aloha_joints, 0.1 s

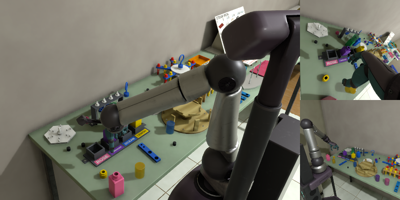R joints -70 11 -34 114 -37 58 103, 419 147 147, 0 -1 -100, 69 -73 0, 59, tips 15 10 125, 24 84 126, 7 84 126, -10 40 65, -22 39 59. Torso joints 606. Base. Camera -188 667 880, 53 -63 -56, -74 -67 5
[-1.222, 0.187, -0.596, 1.996, -0.648, 1.013, 1.806, 0.62, 0.015, 0.010, 0.125, 0.024, 0.084, 0.126, 0.007, 0.084, 0.126, -0.010, 0.040, 0.065, -0.022, 0.039, 0.059, 0.606, 0.000, 0.000, 0.000]

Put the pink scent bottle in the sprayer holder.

[-1.353, 0.002, -0.489, 2.183, -0.809, 0.910, 1.756, 0.62, 0.015, 0.010, 0.125, 0.024, 0.084, 0.126, 0.007, 0.084, 0.126, -0.010, 0.040, 0.066, -0.021, 0.039, 0.060, 0.606, 0.000, 0.000, 0.000]
